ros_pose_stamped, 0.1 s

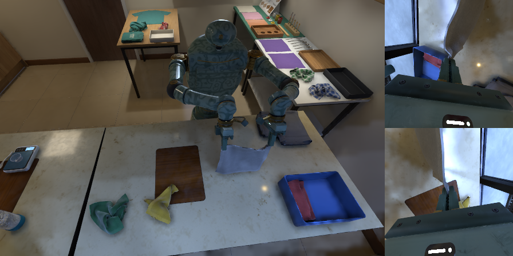R 681 -55 275, 42 0 -91, 91 1 42, 4. L 681 173 281, 41 0 -91, -91 -1 -41, 3. Base. Camera 1099 -236 981, -61 5 -79, 8 100 -1
right_pose: {position: {x: 0.6808, y: -0.0545, z: 0.2747}, orientation: {x: 0.686, y: 0.696, z: 0.148, w: 0.153}}
right_gripper: {position: 0.0036}
left_pose: {position: {x: 0.6810, y: 0.1730, z: 0.2813}, orientation: {x: -0.693, y: 0.689, z: -0.150, w: 0.149}}
left_gripper: {position: 0.0034}
base: {forward: 0.0000, left: 0.0000, turn_left: 0.000}

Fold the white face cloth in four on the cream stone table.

right_pose: {position: {x: 0.6899, y: -0.0540, z: 0.2538}, orientation: {x: 0.686, y: 0.694, z: 0.155, w: 0.157}}
right_gripper: {position: 0.0060}
left_pose: {position: {x: 0.6908, y: 0.1728, z: 0.2604}, orientation: {x: -0.695, y: 0.684, z: -0.157, w: 0.159}}
left_gripper: {position: 0.0017}
base: {forward: 0.0001, left: -0.0001, turn_left: 0.000}
